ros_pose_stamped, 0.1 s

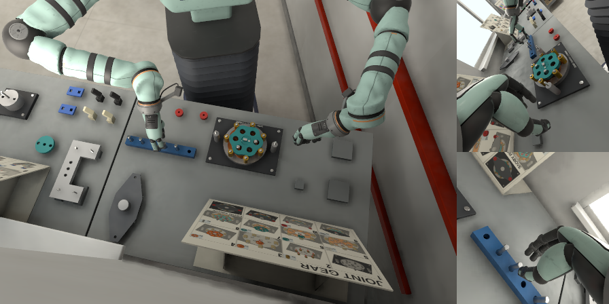R 455 -202 69, 0 0 -100, 99 -17 0, 19, tips 13 23 105, 20 55 105, 6 55 105. L 539 205 119, 0 0 -100, 0 100 0, 22, tips 13 -15 104, 13 -63 105, 5 -37 63. Base. Camera 851 -31 924, -36 2 -93, 13 99 -3
right_pose: {position: {x: 0.4548, y: -0.2025, z: 0.0691}, orientation: {x: -0.765, y: -0.644, z: 0.000, w: 0.000}}
right_gripper: {position: 0.0192}
right_thumb: {thumb_x: 0.0127, thumb_y: 0.0233, thumb_z: 0.1046}
right_index: {index_x: 0.0196, index_y: 0.0551, index_z: 0.1054}
right_middle: {middle_x: 0.0055, middle_y: 0.0550, middle_z: 0.1055}
left_pose: {position: {x: 0.5392, y: 0.2050, z: 0.1191}, orientation: {x: 0.000, y: 1.000, z: -0.002, w: 0.001}}
left_gripper: {position: 0.0224}
left_thumb: {thumb_x: 0.0127, thumb_y: -0.0150, thumb_z: 0.1041}
left_index: {index_x: 0.0127, index_y: -0.0634, index_z: 0.1052}
left_middle: {middle_x: 0.0051, middle_y: -0.0367, middle_z: 0.0629}
base: {forward: 0.0000, left: 0.0000, turn_left: 0.000}

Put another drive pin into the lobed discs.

right_pose: {position: {x: 0.4547, y: -0.2028, z: 0.0670}, orientation: {x: -0.765, y: -0.644, z: 0.000, w: 0.001}}
right_gripper: {position: 0.0197}
right_thumb: {thumb_x: 0.0128, thumb_y: 0.0234, thumb_z: 0.1046}
right_index: {index_x: 0.0196, index_y: 0.0557, index_z: 0.1056}
right_middle: {middle_x: 0.0055, middle_y: 0.0546, middle_z: 0.1049}
left_pose: {position: {x: 0.5392, y: 0.2049, z: 0.1191}, orientation: {x: 0.000, y: 1.000, z: -0.002, w: 0.001}}
left_gripper: {position: 0.0221}
left_thumb: {thumb_x: 0.0127, thumb_y: -0.0155, thumb_z: 0.1046}
left_index: {index_x: 0.0126, index_y: -0.0628, index_z: 0.1054}
left_middle: {middle_x: 0.0051, middle_y: -0.0367, middle_z: 0.0633}
